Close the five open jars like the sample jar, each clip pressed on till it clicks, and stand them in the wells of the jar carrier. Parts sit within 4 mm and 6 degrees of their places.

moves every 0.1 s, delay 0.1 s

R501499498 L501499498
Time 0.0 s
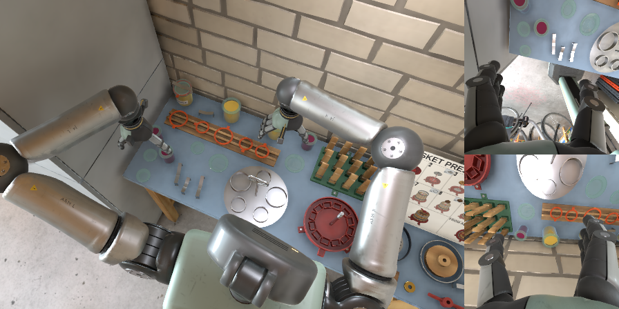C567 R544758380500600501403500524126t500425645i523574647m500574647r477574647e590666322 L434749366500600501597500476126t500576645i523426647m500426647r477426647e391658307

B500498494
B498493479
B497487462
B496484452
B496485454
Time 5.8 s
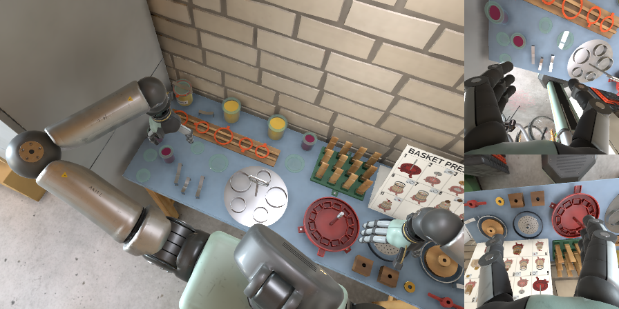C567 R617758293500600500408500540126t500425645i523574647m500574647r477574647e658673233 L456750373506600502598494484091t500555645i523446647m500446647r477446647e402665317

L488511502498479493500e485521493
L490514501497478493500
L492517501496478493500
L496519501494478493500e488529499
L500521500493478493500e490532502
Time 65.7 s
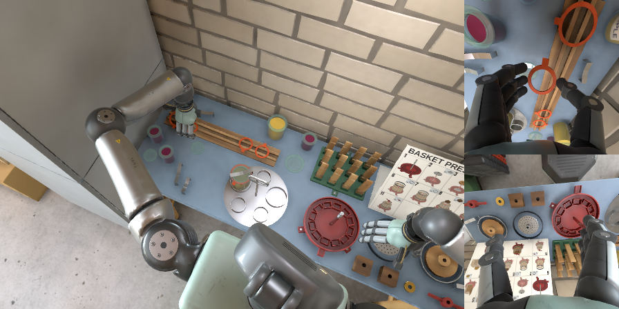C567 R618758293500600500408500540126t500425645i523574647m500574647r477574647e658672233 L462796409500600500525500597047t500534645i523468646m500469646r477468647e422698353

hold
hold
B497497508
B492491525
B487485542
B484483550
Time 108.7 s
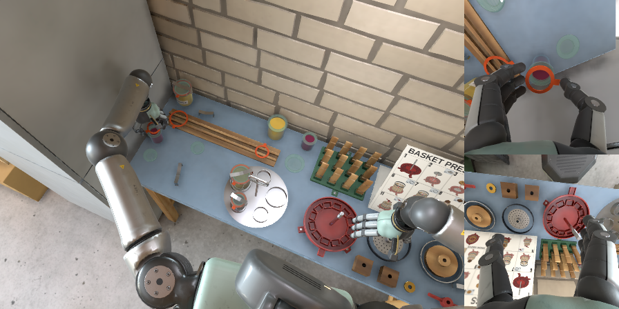C567 R612757300500600500403500523126t500425645i523574647m500574647r477574647e662673247 L424795408500600500419500441059t500541645i523466647m500464647r477465647e425699336

L499499499500500500500
hold
hold
L502504499
L502509499
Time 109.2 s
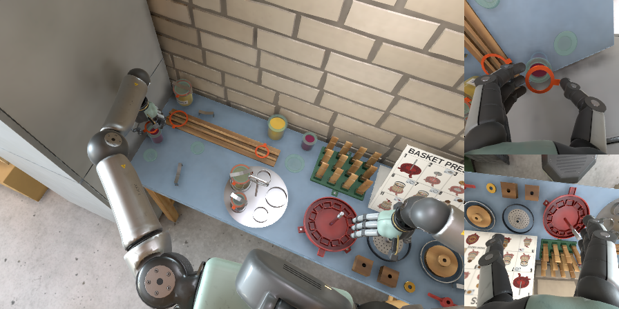C567 R612758300500600500403500523126t500425645i523574647m500574647r477574647e662673247 L423795408500600500419500441059t500541645i523466647m500464647r477466647e426699337

L502512499
L501512499501501500500
L500509499
L500506498e503511502
L500502499e504509502
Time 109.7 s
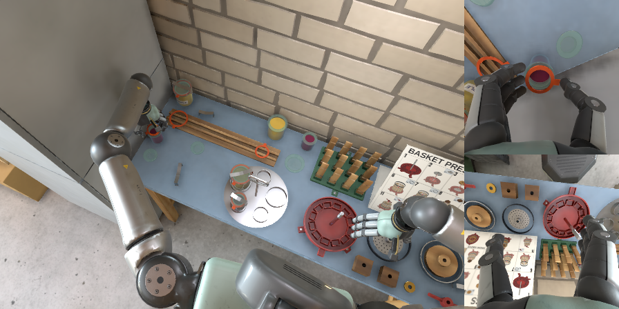C567 R612758300500600500403500523126t500425645i523574647m500574647r477574647e662673247 L424800408500600500419500442059t500541645i523466647m500464647r477466647e426703337

hold
hold
hold
L500499498
hold
hold
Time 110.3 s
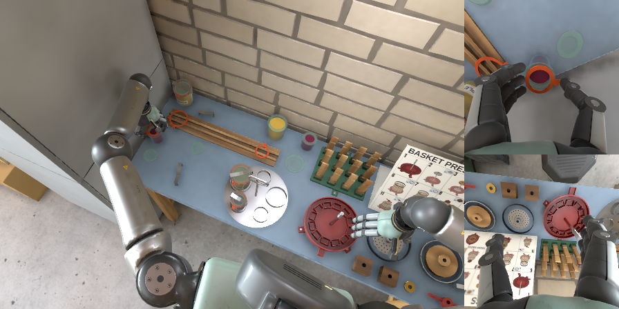C567 R612758300500600500403500523126t500425645i523574647m500574647r477574647e662672247 L423802408500600500419500442059t500541645i523466647m500464647r477466647e426705337

L501499498
L502500498
hold
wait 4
L501498498
hold
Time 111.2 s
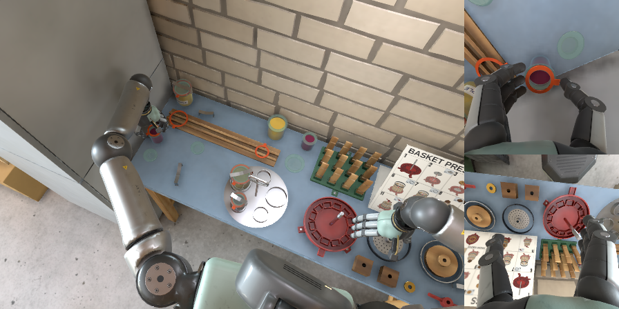C567 R612758300500600500403500523126t500425645i523574647m500574647r477574647e662672247 L424802408500600500419500442059t500541645i523466647m500464647r477466647e426705337

hold
L500499498
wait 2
Lt500501500i500497500m500498500r500497500
Lt500506500i500491500m500492500r500491500
Lt500508500i500487500m500488500r500487500
Lt500508500i500489500r500489500
Li500493500
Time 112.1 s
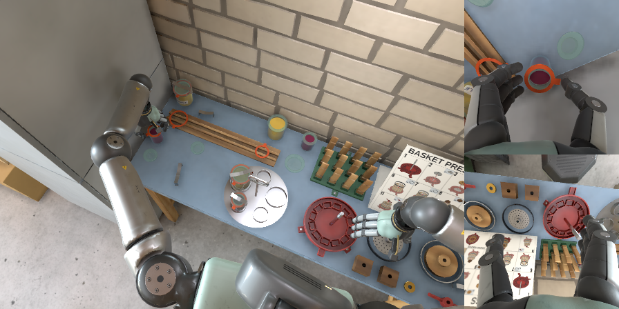C567 R612758300500600500403500523126t500425645i523574647m500574647r477574647e662672247 L424802408500600500419500442068t500544645i523459647m500458647r477459647e426704337

hold
hold
hold
L500495498
L500490498
L500486498
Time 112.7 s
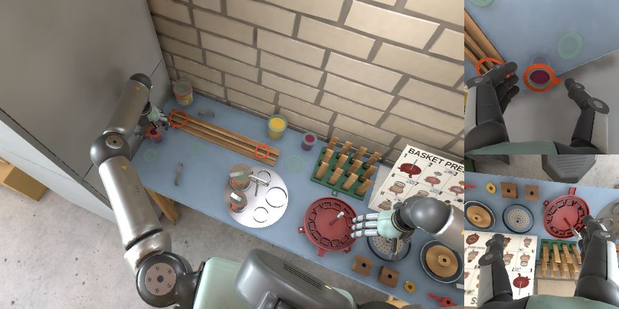C567 R612758300500600500403500523126t500425645i523574647m500574647r477574647e662672247 L424801408500600500419500442079t500549645i523452647m500452647r477453647e426704337

L501486498
L501490499
hold
hold
hold
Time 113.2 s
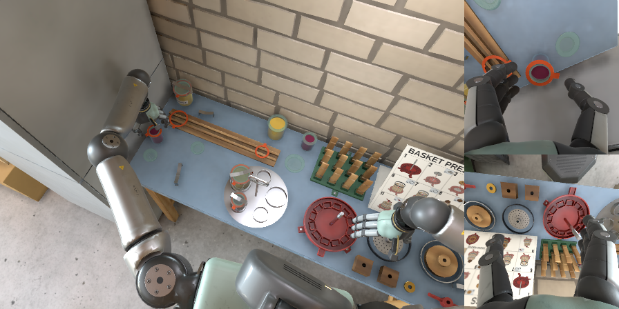C567 R612758300500600500403500523126t500425645i523574647m500574647r477574647e662672247 L424796408500600500419500442079t500549645i523452647m500452647r477453647e425701336

L498498492t500496500i500503500m500503500r500503500
L496497485t500497500i500501500m500501500r500501500
L494496478500505500500
L493496475500510499500t500498500i500502500m500502500r500502500
L493499476500514499500t500500499i500501500m500501500r500501500
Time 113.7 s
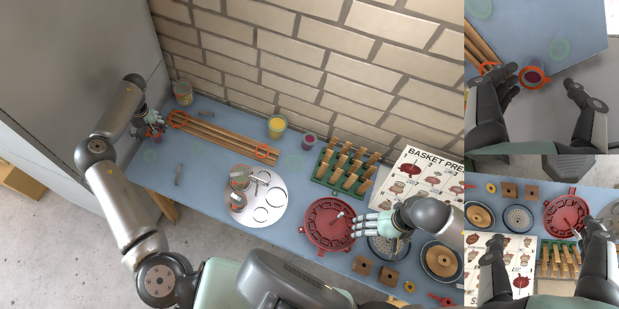C567 R612758300500600500403500523126t500425645i523574647m500574647r477574647e662672247 L422795401500600500416500446076t500547645i523454647m500454647r477454647e418700332

L495502480500517500500
L496504484499518500500t500501500i500501500m500501500r500501500
L497506486499518500500t500499500e493497494
L497509487500517500500i500502500
L498511488500517500500t500499500i500501500
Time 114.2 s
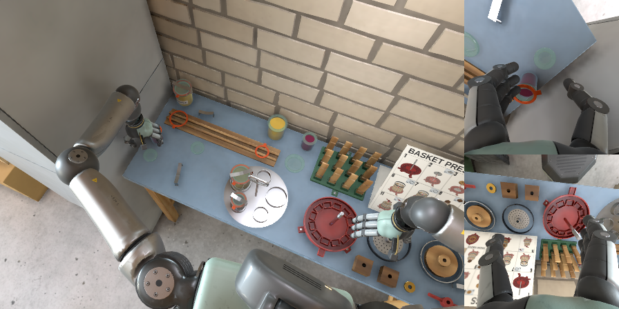C567 R612758300500600500403500523126t500425645i523574647m500574647r477574647e662672248 L420797393500600500404500472074t500547645i523455647m500455647r477455647e409698325

L498514491500517500500t500498500m500501500
L499516494500517500500t500499500e498511500
L499517496500514500500
L499515498500510500500
L500508499500506500500
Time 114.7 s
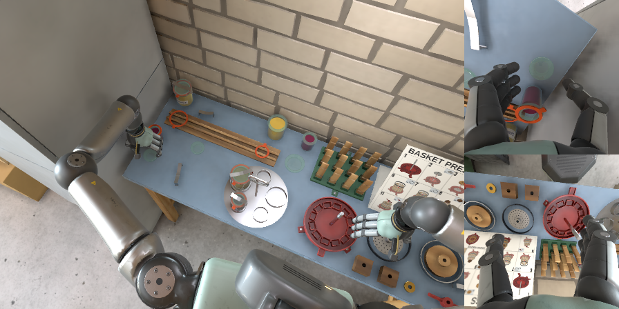C567 R612758300500600500403500523126t500425645i523574647m500574647r477574647e662672248 L419807389500600500400500504072t500546645i523456647m500456647r477455647e407702323

hold
hold
hold
hold
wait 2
L501499500
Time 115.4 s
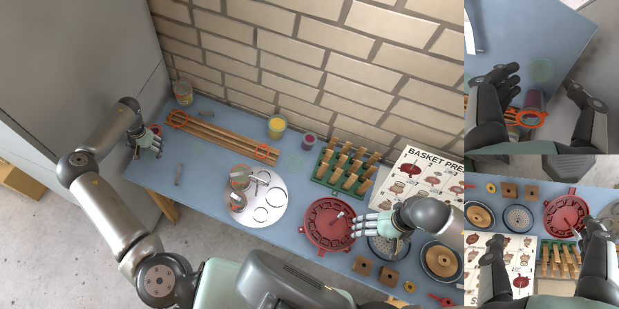C567 R612758300500600500403500523126t500425645i523574647m500574647r477574647e662672248 L419808389500600500400500507072t500546645i523456647m500456647r477455647e408703324

hold
hold
hold
L500507499
L501515499
L501520499
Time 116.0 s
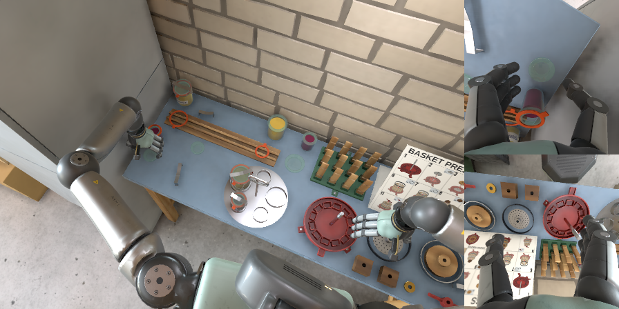C567 R612758300500600500403500523126t500425645i523574647m500574647r477574647e662672248 L419809389500600500400500507072t500546645i523456647m500456647r477455647e408704324

L500520499
L500516498
L500510498
L500504499
hold
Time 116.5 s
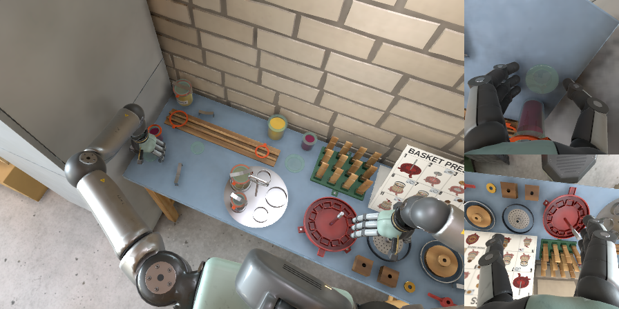C567 R612758300500600500403500523126t500425645i523574647m500574647r477574647e662672248 L419818389500600499400500507072t500546645i523456647m500456647r477455647e410708326

L501499499
hold
Lt500498500i500502500m500502500r500501500
Lt500495500i500505500m500505500r500505500
Lt500491500i500508500m500508500r500508500
Lt500489500i500511500m500510500r500511500
Lt500488500i500512500m500512500r500512500
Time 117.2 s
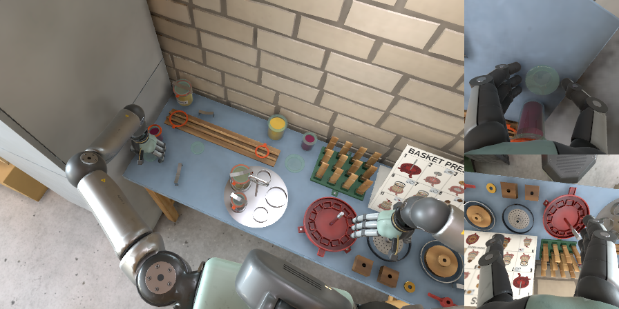C567 R612758300500600500403500523126t500425645i523574647m500574647r477574647e662672248 L419819389500600500400500507065t500542645i523459647m500460647r477459647e411708326

Lt500488500i500512500m500512500r500512500
Lt500498500i500499500m500501500r500500499
Lt500492498i500499499m500505498r500500499
Lt500486497i500501499m500509498r500501499
Lt500485496i500504499m500510498r500504499
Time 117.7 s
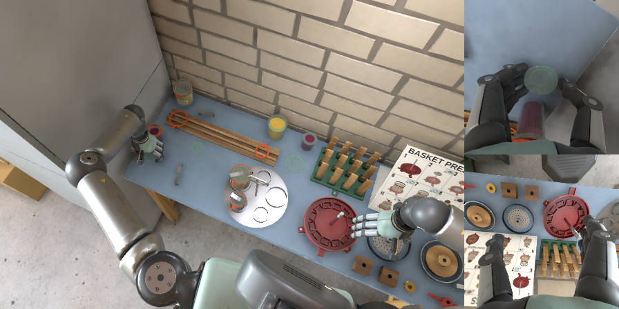C567 R612758300500600500403500523126t500425645i523574647m500574647r477574647e662672248 L419819389500600500400500507054t500536645i523468647m500463647r477469646e410708326

Lt500484496i500507499m500515498r500507499
Li500508499m500517497
Lm500518497
hold
L500498499
L500493499
L500485499
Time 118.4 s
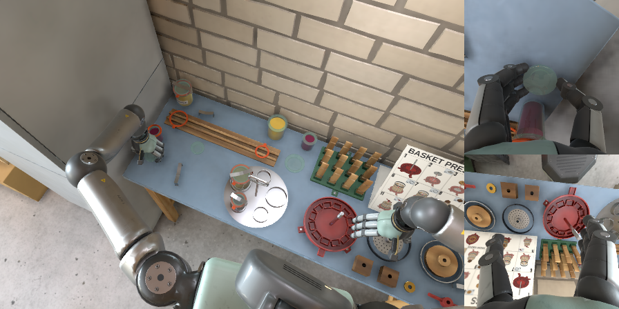C567 R612758300500600500403500523126t500425645i523574647m500574647r477574647e662672248 L419819389500600500400500507052t500533644i523471646m500463647r477471646e411708326

L501477499
L501470501501499500500
L502463505500498500500
L503458510500497500500
L507461520500496500500
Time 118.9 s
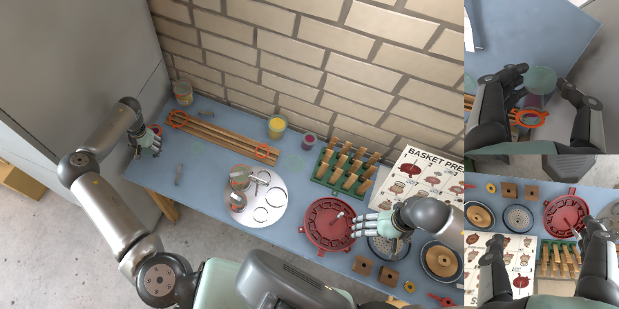C567 R612757300500600500403500523126t500425645i523574647m500574647r477574647e662672248 L420806391500600500400500506052t500533644i523471646m500463647r477471646e408703324

L509469527500496500500
L511480531500497500500
L510490528500497500500
L507496521
L505498515
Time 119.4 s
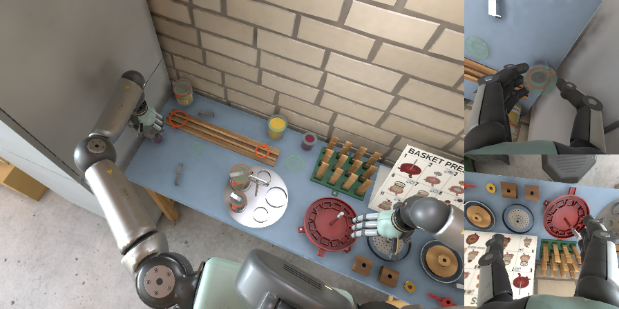C567 R612758300500600500403500523126t500425645i523574647m500574647r477574647e662672248 L424793405501600500400501499052t500533644i523471646m500463647r477471646e420699333

L502499506
hold
hold
L500499499
hold
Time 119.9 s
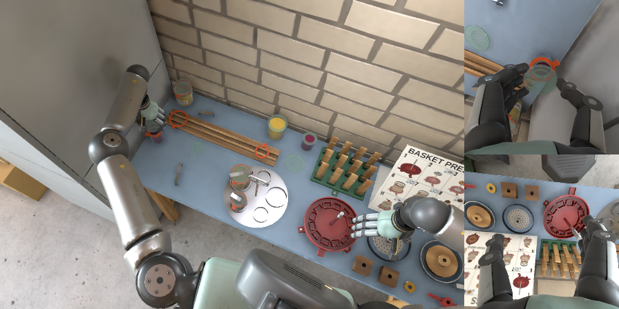C567 R612758300500600500403500523126t500425645i523574647m500574647r477574647e662672247 L425792409501600500400501499052t500533644i523471646m500463647r477471646e426700337

hold
hold
L500498498
hold
L499498497
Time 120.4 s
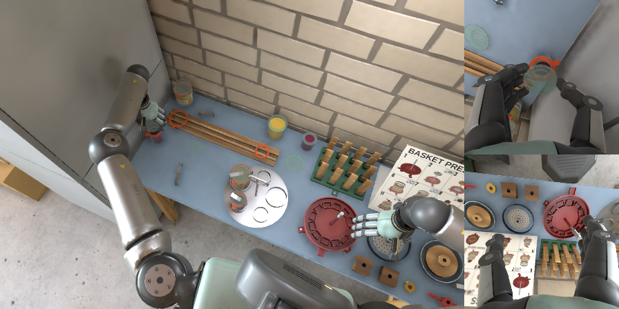C567 R612758300500600500403500523126t500425645i523574647m500574647r477574647e662672248 L425792409500600500400500499052t500533644i523471646m500463647r477471646e426700337

hold
hold
hold
L500504498
L499509498
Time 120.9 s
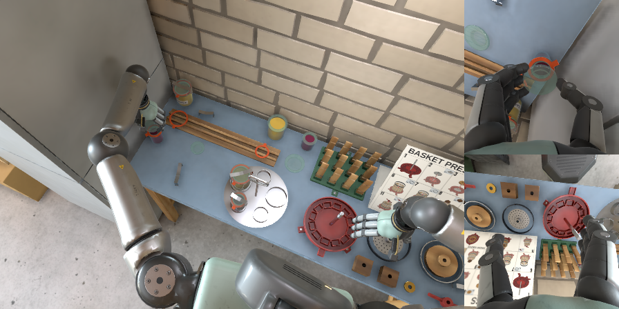C567 R612758300500600500403500523126t500425645i523574647m500574647r477574647e662672248 L424793409501600500400501499052t500533644i523471646m500463647r477471646e426700337

L499512498
L500514498
L500513498
L500512498
L500508498
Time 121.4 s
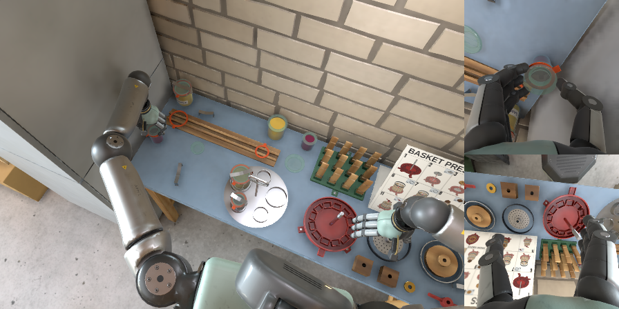C567 R612758300500600500403500523126t500425645i523574647m500574647r477574647e662672248 L424800409500600500400500499052t500533644i523471646m500463647r477471646e426704337

L501505499
hold
L501500500
L500500500
L499500500
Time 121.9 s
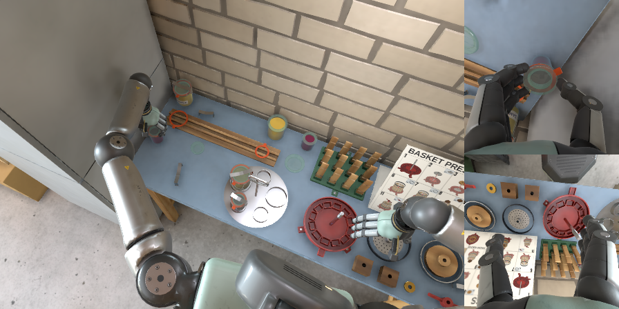C567 R612758300500600500403500523126t500425645i523574647m500574647r477574647e662672248 L424802409500600500400500499052t500533644i523471646m500463647r477472646e428706338

L498500499
L498500497
L498500496
L499500496
L500500496
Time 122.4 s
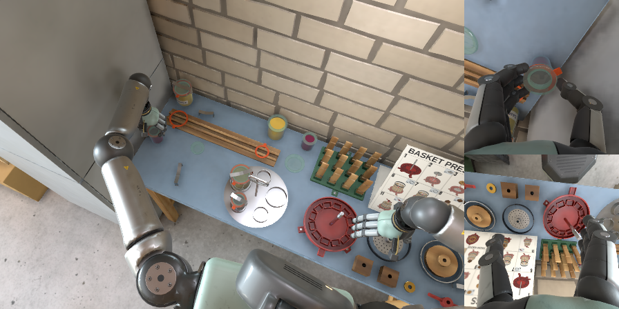C567 R612758300500600500403500523126t500425645i523574647m500574647r477574647e662672248 L424802409500600500400500499052t500533644i523471646m500463647r477472646e427706338

L501500497
L502500498
L502500499
hold
L499500499
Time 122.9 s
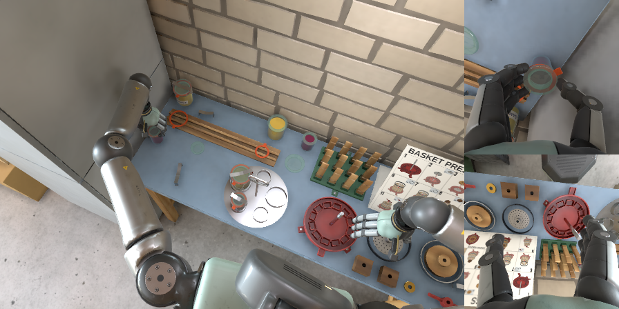C567 R612758300500600500403500523126t500425645i523574647m500574647r477574647e662672248 L424802409500600500400500499052t500533644i523471646m500463647r477472646e427706337

hold
hold
L500499498
hold
hold
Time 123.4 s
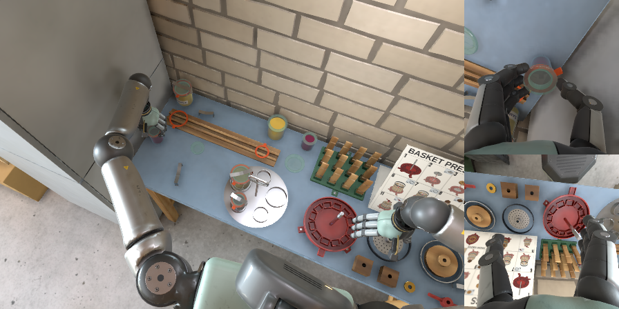C567 R612758300500600500403500523126t500425645i523574647m500574647r477574647e662672248 L424802409501600500400501499052t500533644i523471646m500463647r477472646e427706338

Lt500488498i500504499m500512498r500503500
Lt500496500i500501500m500504500r500501500
Lt500501500i500499500m500499500r500499500
hold
Li500499500m500499500r500499500
Lt500501500i500499500m500499500r500499500
Lt500503500i500497500m500497500r500497500
Lt500507500i500490500m500493500r500490500
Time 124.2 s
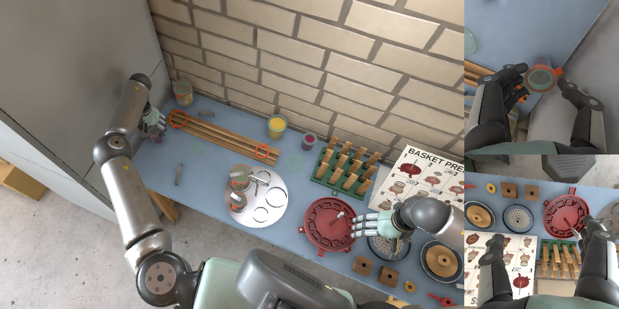C567 R612758300500600500403500523126t500425645i523574647m500574647r477574647e662672248 L424802409501600500400501499057t500536645i523469646m500461647r477470646e427706338

Lt500510500i500486500m500491500r500486500
Lt500512500i500486500m500489499r500485500
Lt500508500m500494499r500490500
Lt500505500
Lm500501500
